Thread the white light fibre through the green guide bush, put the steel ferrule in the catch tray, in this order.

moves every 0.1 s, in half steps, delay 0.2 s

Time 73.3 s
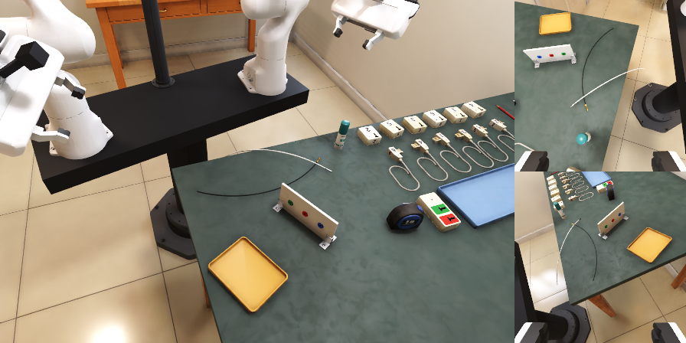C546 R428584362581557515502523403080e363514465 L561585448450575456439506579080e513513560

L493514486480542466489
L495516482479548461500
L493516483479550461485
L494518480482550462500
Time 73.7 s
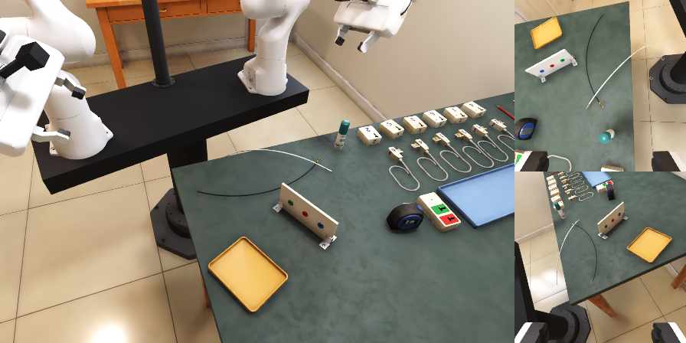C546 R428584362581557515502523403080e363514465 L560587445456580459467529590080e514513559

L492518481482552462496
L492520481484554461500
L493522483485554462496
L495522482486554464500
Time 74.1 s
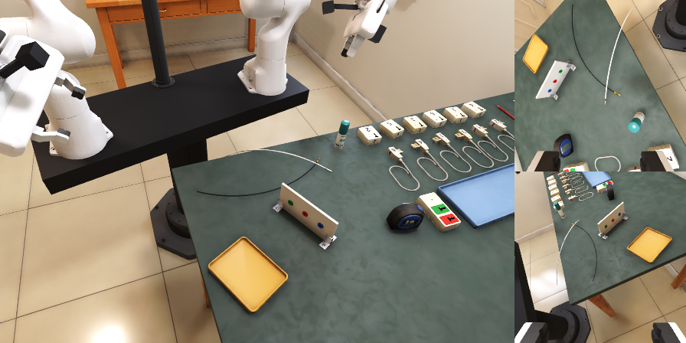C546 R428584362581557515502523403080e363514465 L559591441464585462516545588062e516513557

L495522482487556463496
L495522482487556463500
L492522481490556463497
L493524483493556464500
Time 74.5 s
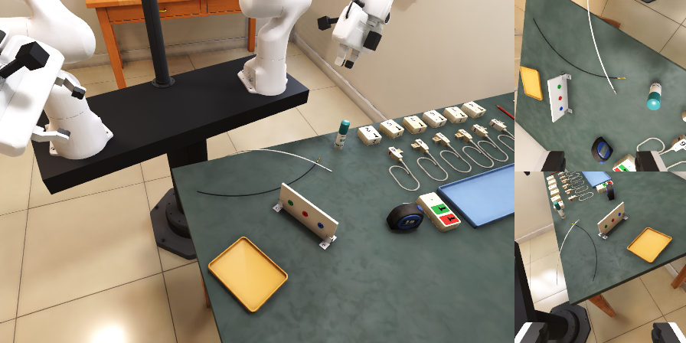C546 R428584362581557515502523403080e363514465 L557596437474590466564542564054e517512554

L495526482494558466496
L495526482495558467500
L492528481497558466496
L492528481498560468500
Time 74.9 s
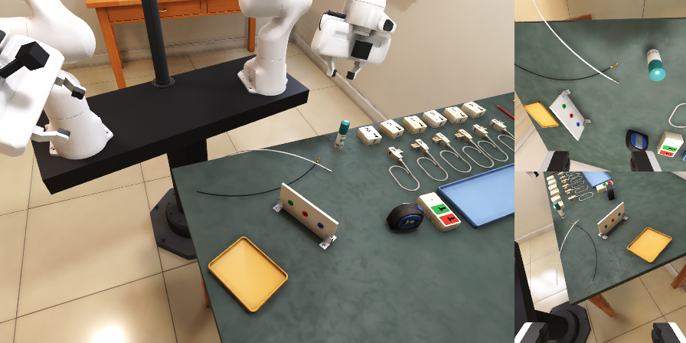C546 R428584362581557515502523403080e363514465 L556601433484594470594523525047e519512550

L493530483501560468497
L495530482501558468500
L493530483503560469496
L495532482506560470500
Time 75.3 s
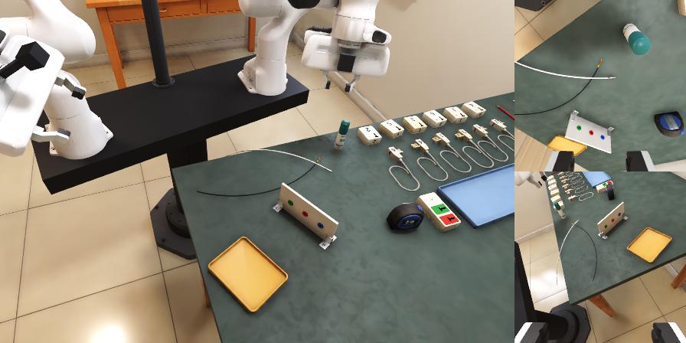C546 R428584362581557515502523403080e363514465 L555608429495596474598499478040e521512544

L495534482506560470497
L493536483507560471500
L495536482510560472496
L495538482513560472500
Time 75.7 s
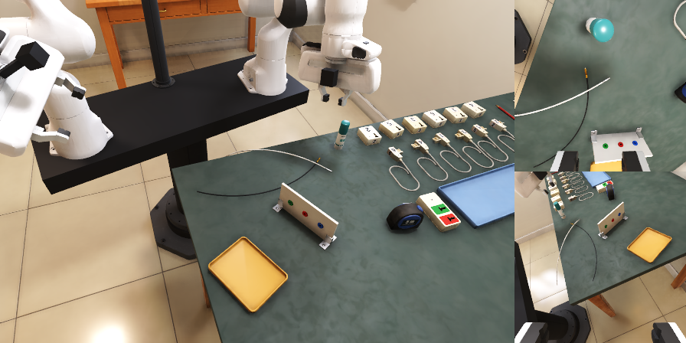C546 R428584362581557515502523403080e363514465 L553615424507597477574480436033e522512537

L495540482516560473497
L495542482516560473500
L495546482517558475496
L493550483520558475500
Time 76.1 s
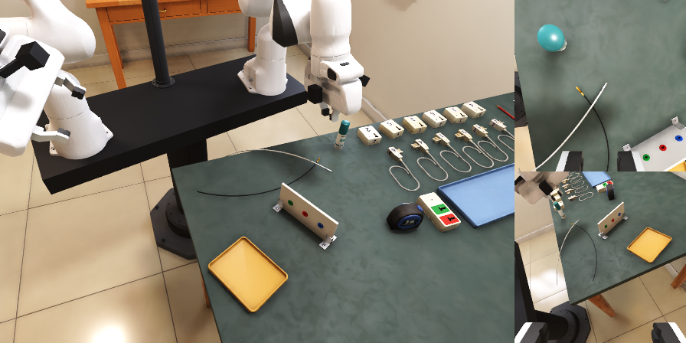C546 R428584362581557515502523403080e363514465 L552624420519597482530477408026e524513528

L493554483520556475500
L495556484519550478500
L497556488517540482500
L499550491511528488500
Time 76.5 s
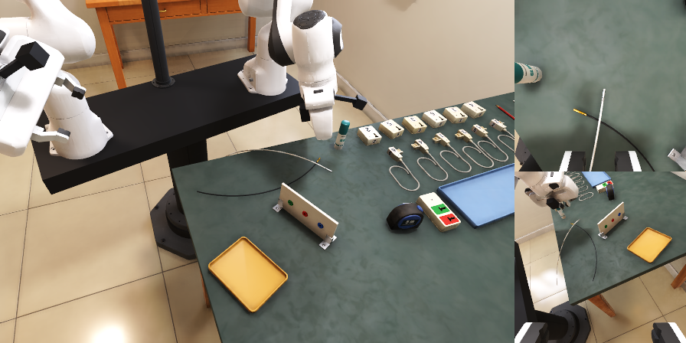C546 R428584362581557515502523403080e363514465 L551635416530594485483490402022e526517517

L499544496506516494497
L499528498503506498500
L497512499
hold
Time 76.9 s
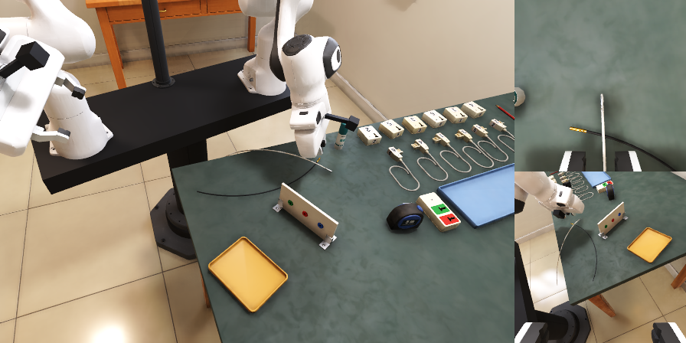C546 R428584362581557515502523403080e363514465 L550646415535593487464500407022e528521507

L500500500
hold
hold
L501516497502496506500
L500534493504492514500
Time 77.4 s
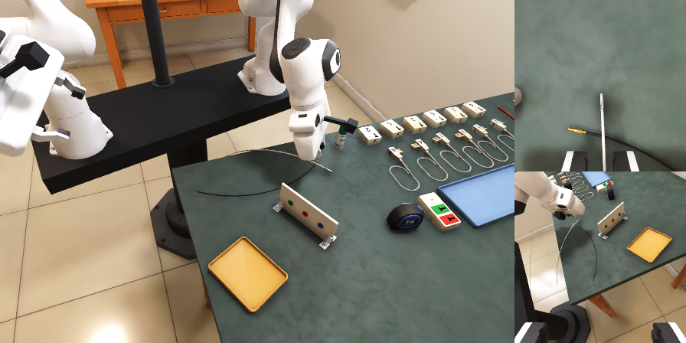C546 R428584362581557515502523403080e363514465 L550646415535593487464500407019e528522506

L501544494
L502540499
L498530501500500500500
L500520500
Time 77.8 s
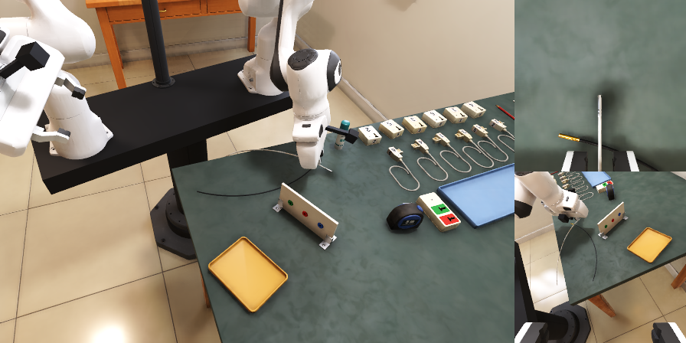C546 R428584362581557515502523403080e363514465 L550653414530595490468500405019e530525502

hold
hold
L500500500
L500500500500500500481
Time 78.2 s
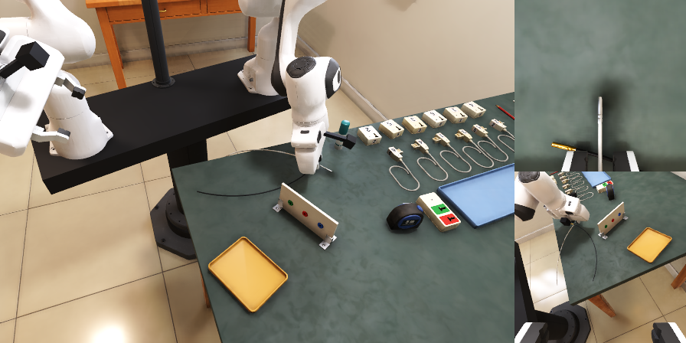C546 R428584362581557515502523403080e363514465 L550657414530595490468500405019e531527498

hold
hold
hold
hold
hold
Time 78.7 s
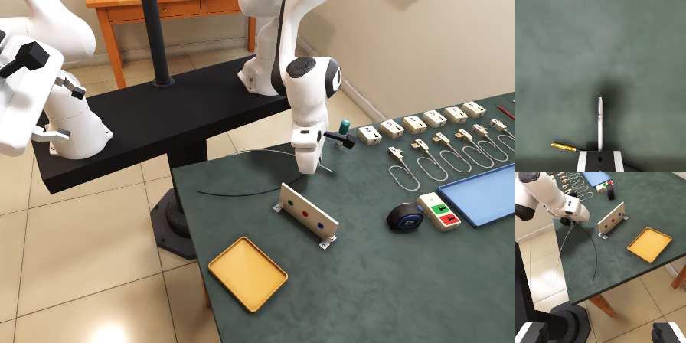C546 R428584362581557515502523403080e363514465 L550657414530595490468500405000e531527498

L500480500497500502500
L499454498494500506500
L499420498492500510500
L499396498489500512500
L501378497487496513500
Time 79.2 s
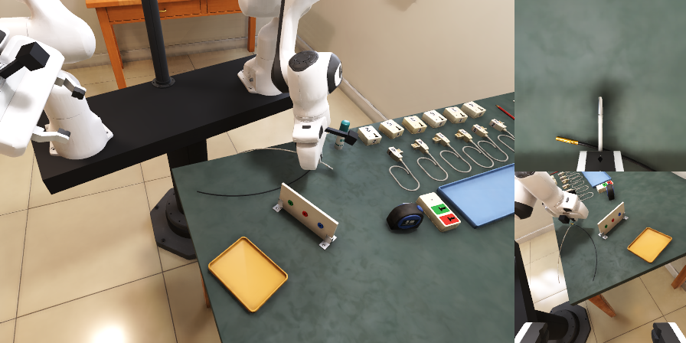C546 R428584362581557515502523403080e363514465 L550652414528595488468497405000e531525502

L498374497488492515500
L496372493487488516500
L496372491485480517500
L497384488484466520500
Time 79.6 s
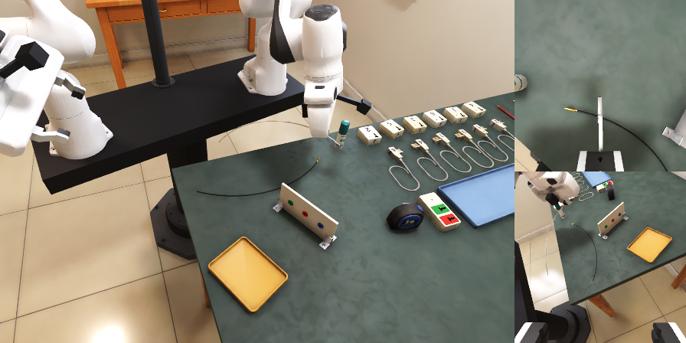C546 R428584362581557515502523403080e363514465 L550627413518596480471486405000e526516520

L496402486485454524500
L495428484487444523500
L495450484488438522500
L496470483491434523500
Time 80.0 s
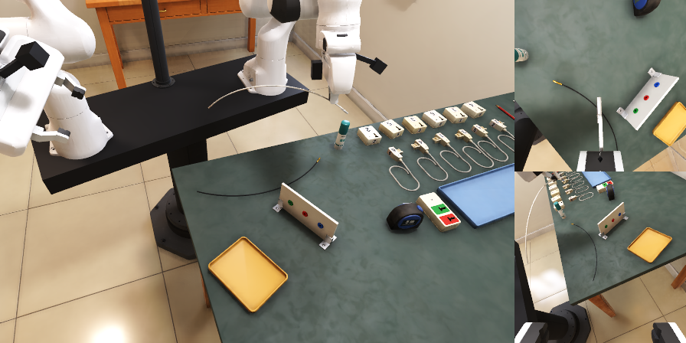C546 R428584362581557515502523403080e363514465 L549602411509595472499472404000e521513533

L496482483491434523500
L495492482492436520500
L496496483492436520500
L495500482492436520500
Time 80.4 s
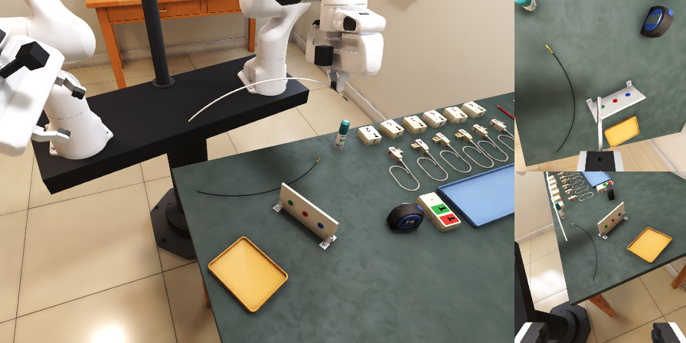C546 R428584362581557515502523403080e363514465 L548594407508595469550469419000e520512534

L495504482492434520500
L497506481492434520500
L497504481492436520500
L494506480492436520500
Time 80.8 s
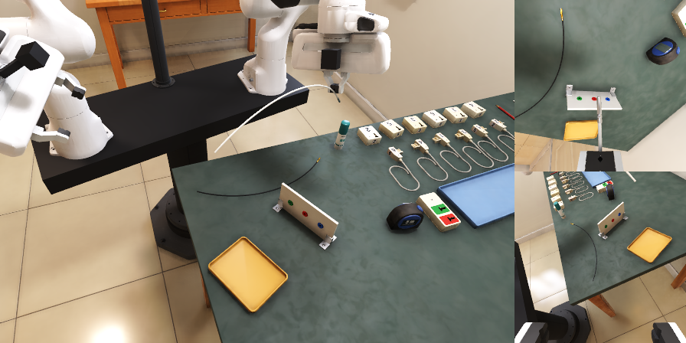C546 R428584362581557515502523403080e363514465 L546594403509594467587476457000e520513531

R502502499500500500497 L492508481493436522500
R511508495495496503500 L494508480493434522500
R527518490489492509489 L496510479493434522500
R548532478481486515500 L496512479491436523500
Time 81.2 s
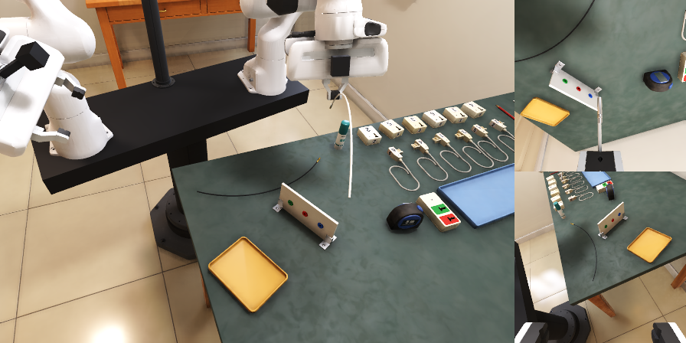C546 R428584362581557515502523403080e363514465 L545595399511594467599491507000e522514527

R565544471473482520491 L494512480490438525500
R577554468471478524500 L493514478492438527500
R582556468471476524492 L494516480494438530500
R583560466472474523500 L494520480493440533500
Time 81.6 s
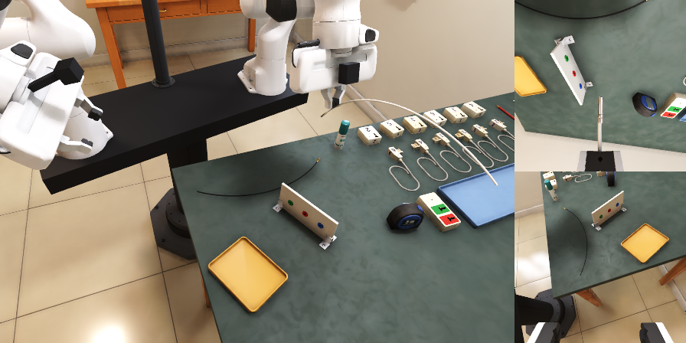C546 R438591357572568514510510401061e367512457 L544597395511594467583510555000e524515523

R583558469475474524493 L493528483494442535500
R584560468477474523500 L496536483498444540500
R584560468477474520493 L497550485499448546500
R585562473481474518500 L499570488500454550500
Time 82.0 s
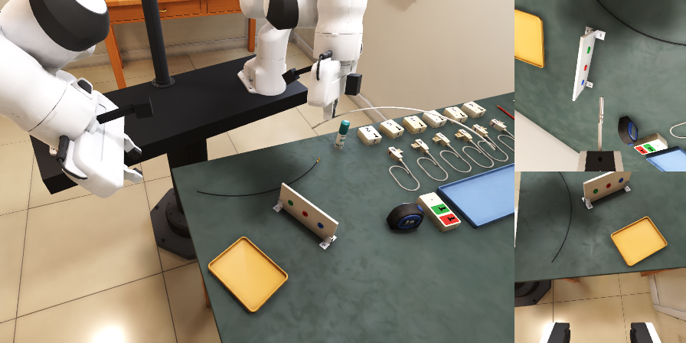C546 R455603350555582512530494405046e377512439 L542602390503594466544529585000e526517518

R584562475483474514494 L498588494503460555500
R586564477484476513500 L502604499507458558500
R584564478485476510496 L501612502509458557500
R582564482487478506500 L500610500513456549500
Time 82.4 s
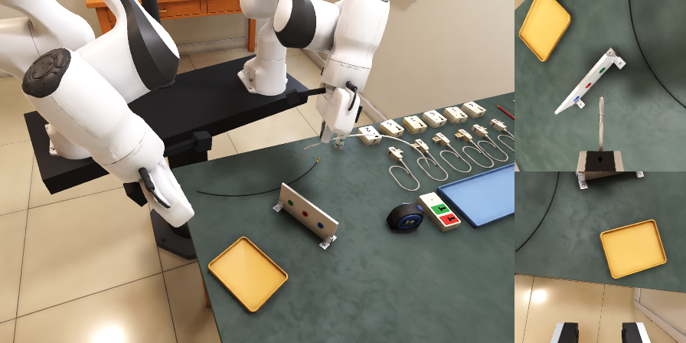C546 R474617343541591510551487415033e388518421 L542617388479591465496535594000e532521509

R578564484491482504500 L499600498518454541500
R563550490494486502500 L493580497518460531500
R542534494496492498500 L493562493516466521500
R519516497 L489542491512476511500
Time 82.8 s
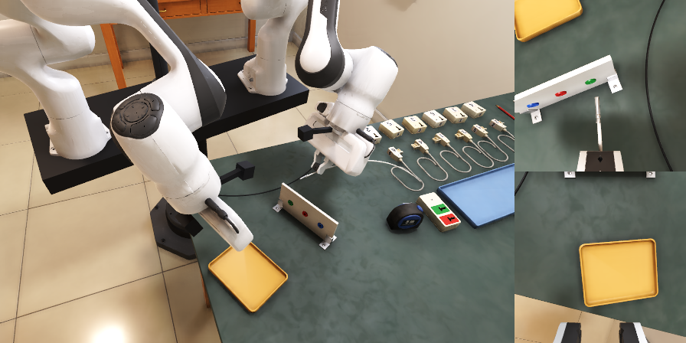C546 R492631339533594509565484426029e400528407 L542640388459583463453515587000e542530498

L489530491509486506500
L496514493504494502500
L497504499500498500500
hold
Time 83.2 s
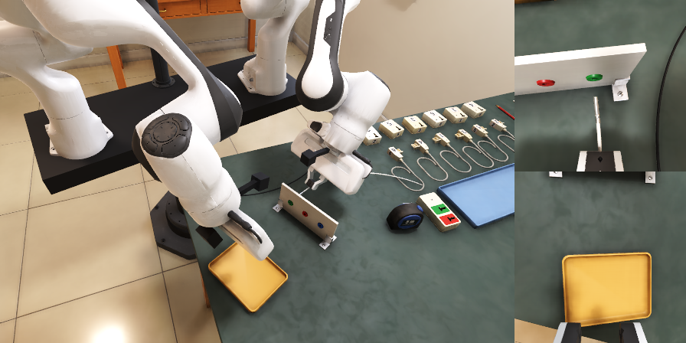C546 R498636338533594509568483429029e404532403 L540651386456582463436500577000e544536491

hold
hold
L494500494
L488500489
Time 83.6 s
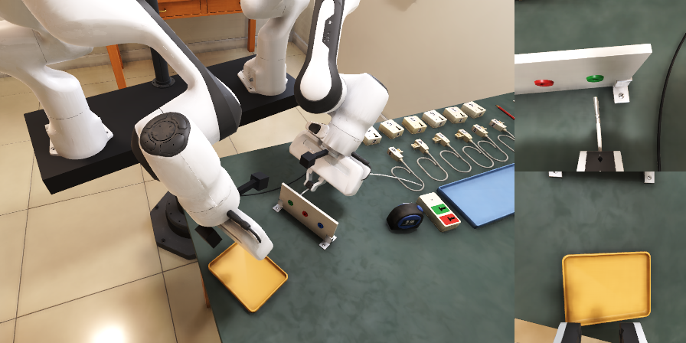C546 R497635338533594508568482429029e404532403 L540651386457582463435500576000e544537491

L487500487
L492498491
L492500491
L492500491
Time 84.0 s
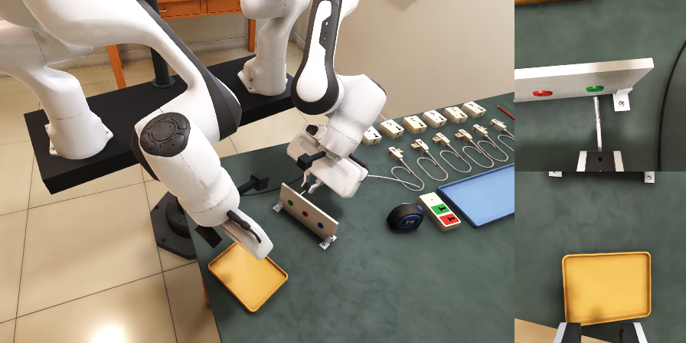C546 R497635338533594508568482429029e404532403 L538651384457582463435500576000e543537490

L494500494
L499500498
hold
hold
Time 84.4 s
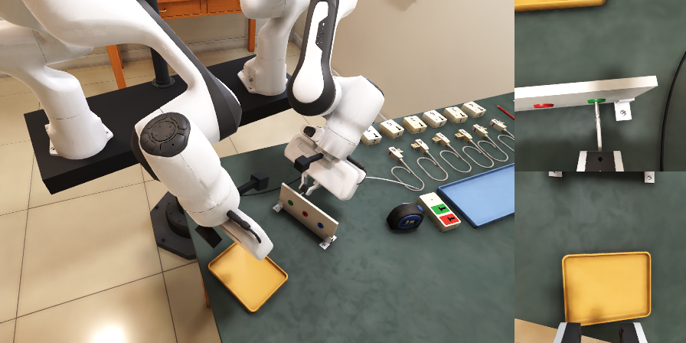C546 R497635338533594508568482429029e404532403 L536651382457582463435500576000e542538489

hold
L493500493
L486500486
L481500482
L483500482
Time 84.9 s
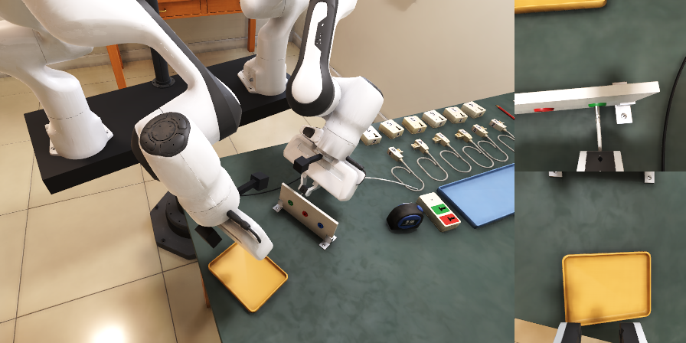C546 R497635338533594508568482429029e404532403 L535651381457582463435500576000e542538489

L483500482
L486498483500500500522
L492500491
hold
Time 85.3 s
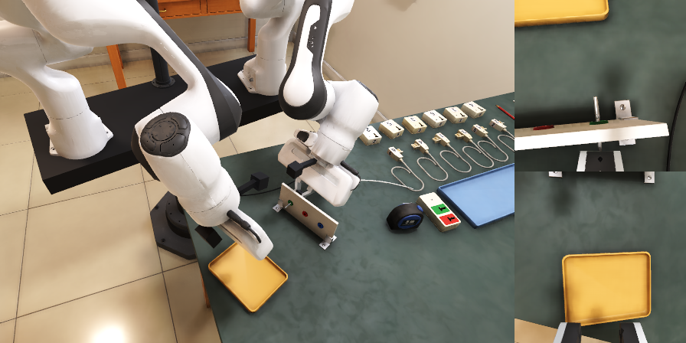C546 R497636338533594508568482429029e404532403 L531651377457582463435500576000e541540487

L500500500
hold
hold
hold
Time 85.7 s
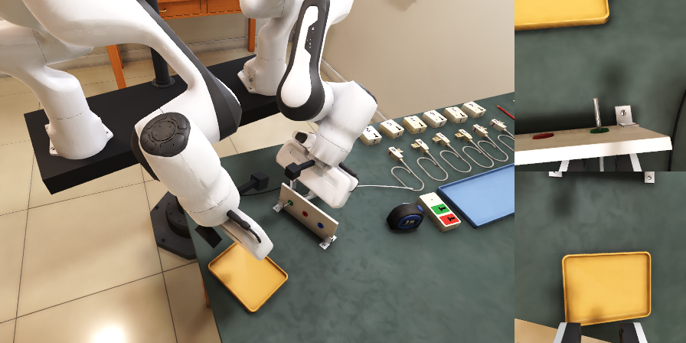C546 R497635338533594508568482429029e404532403 L531651376457582463435500576022e540541486

hold
L501496502
L506482506
L513464513
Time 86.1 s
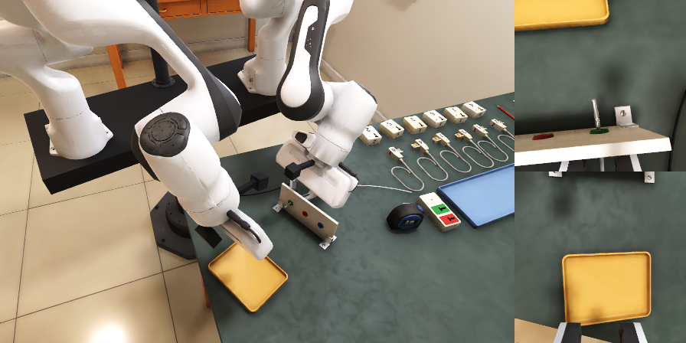C546 R497635338533594508568482429029e404532403 L531651376457582463435500576022e540541486

L525444527
R502502503 L535430539500502500500
R512508514 L544424545501504497500
R524516529 L549428552499506496500
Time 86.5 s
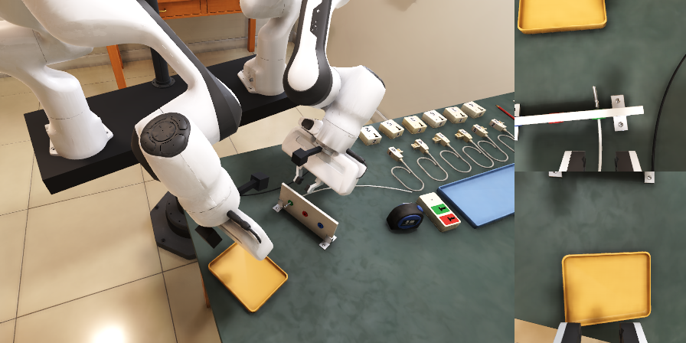C546 R497636338533594508568482429029e404532403 L535642381457582463435500576022e540535491

R539528548498498501500 L551430555499506496500
R552536561 L555434557501508494500
R557542568 L556438556500510493500
R555538565 L552444554500510493500
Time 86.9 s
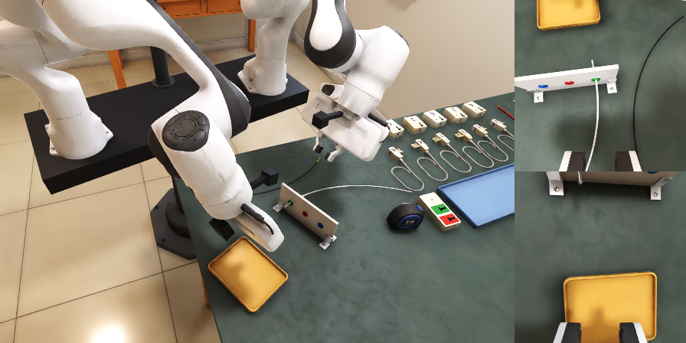C546 R504640346533594508568482429029e407533404 L546626392458583463438504579022e537524505

R544530552 L541456545501508494500
R531520537 L527472530501506494500
R513510516 L514486514501504497500
hold
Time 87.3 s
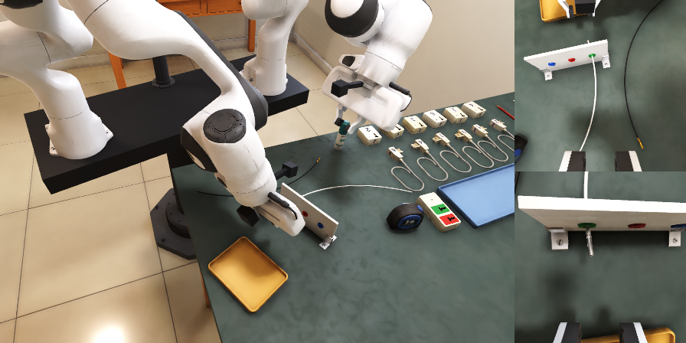C546 R515648359533594508568482429029e414538406 L556615402460585465444507582022e534518516

R499500498
R500500500
hold
L500502500
R500500500
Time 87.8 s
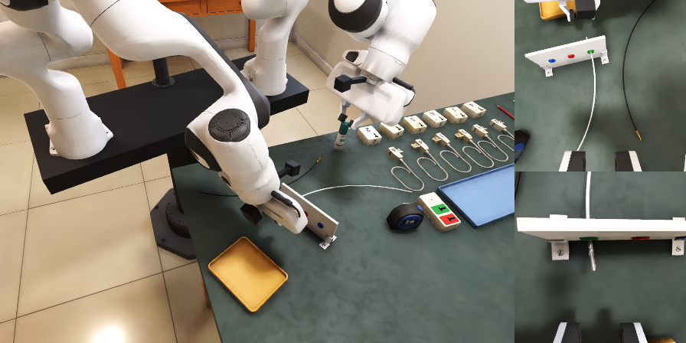C546 R516648360533594508568482429029e416539406 L557614403460585466445508583022e533518517

hold
hold
R509500511500498500497
R517502522500496500500
R525504534497494499500
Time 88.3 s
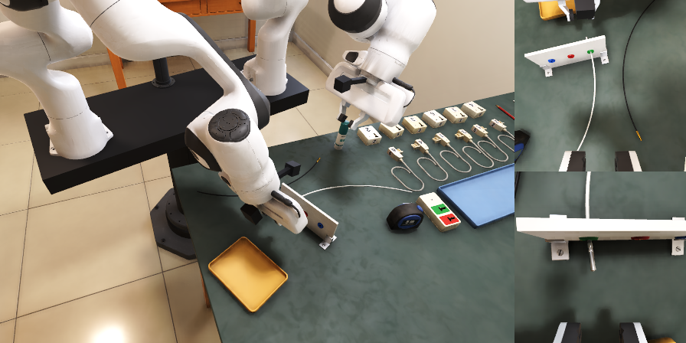C546 R516648360533594508568482429029e416539406 L557614403460585466445508583022e533518517

R526504536497494499500
R523506531499496498500
R515508519499498498500
R510512512
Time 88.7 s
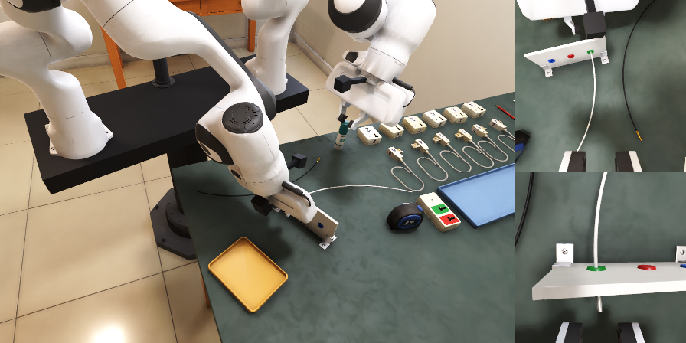C546 R522649367533594508571481432026e418539408 L557614403460585466445508583022e533518517

R511510509 L500500500
R507506507
hold
hold
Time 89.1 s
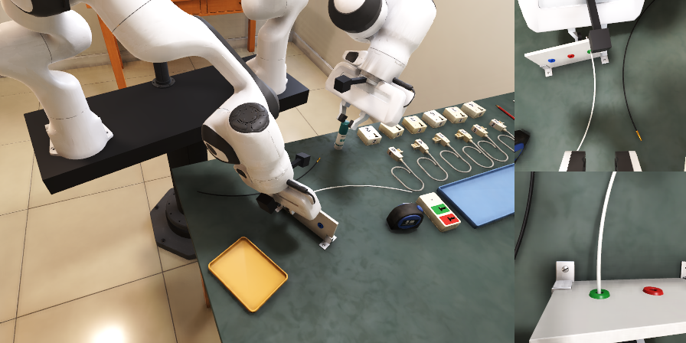C546 R524651370533594508571481433026e420541409 L557614403460585466445508583022e533518517

R499500498500500500474
hold
hold
hold
hold
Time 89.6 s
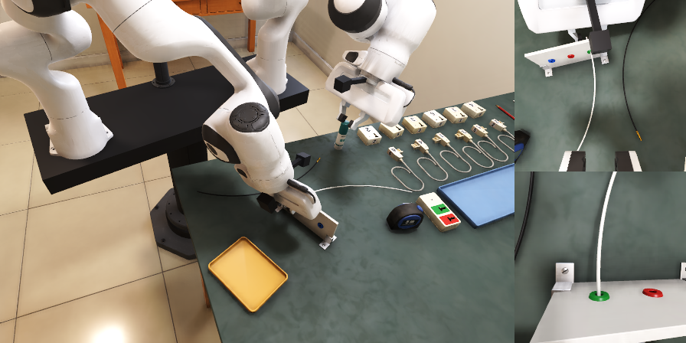C546 R524651370533594508571480433021e421541409 L557614403460585466445508583022e533518517

hold
hold
hold
R488500486
R477500472501498502500
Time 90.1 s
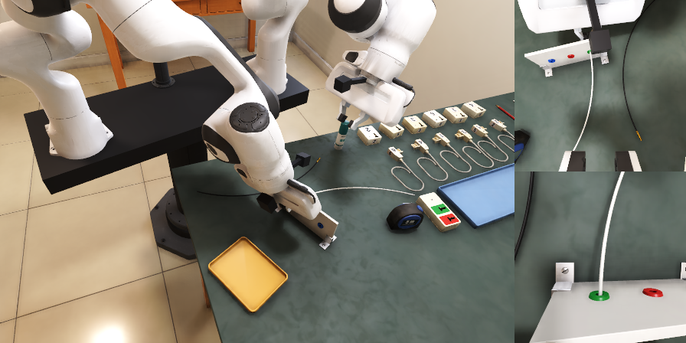C546 R524651370533594508571480433003e421541409 L557614403460585466445508583022e533518517

R467498454503496501500
R465498447503494501500
R461498442504490502500
R464500442507488503500
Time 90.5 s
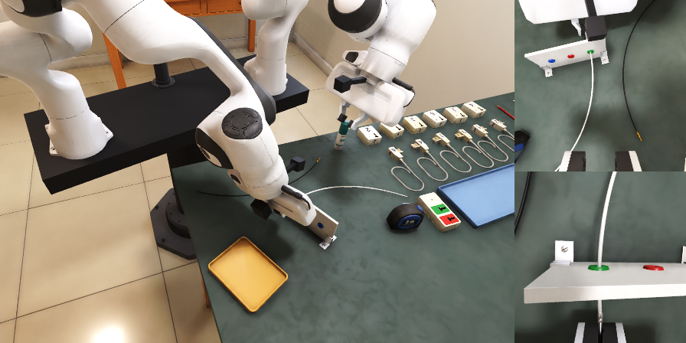C546 R520651364533594509573481434003e418541406 L557614403460585466445508583022e533518517

R466502438509486503500
R468504437511482505500e480524456
R469504439513480506500e484530453
R469506439517480503500
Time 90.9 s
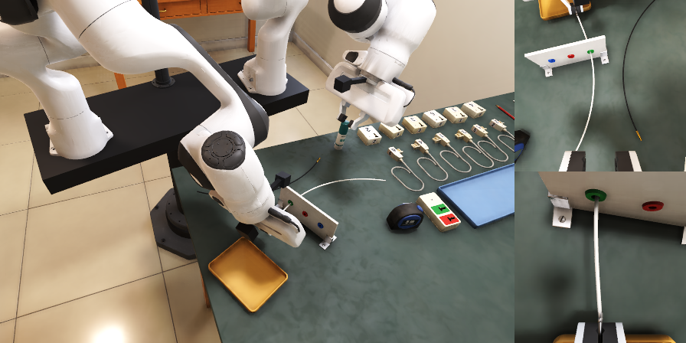C546 R512651351530594516579485440003e414542400 L557614403460585466445508583022e533518517

R471512442519482504500
R472520444519486504500
R481526460515490504500
R487530477508494502500
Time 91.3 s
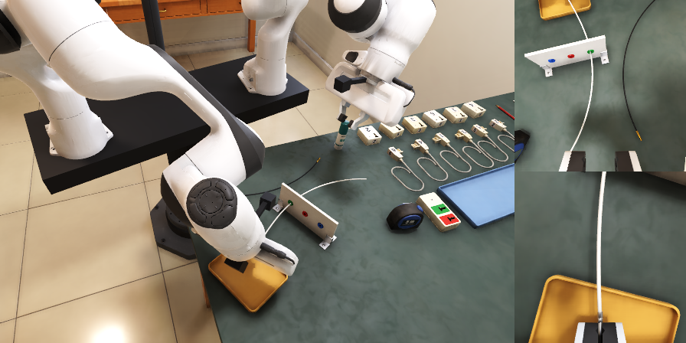C546 R505653338522592532588495452003e411551390 L557614403461585466445508583022e533518517

R496524493503498501500
R499512498
R503504501
hold
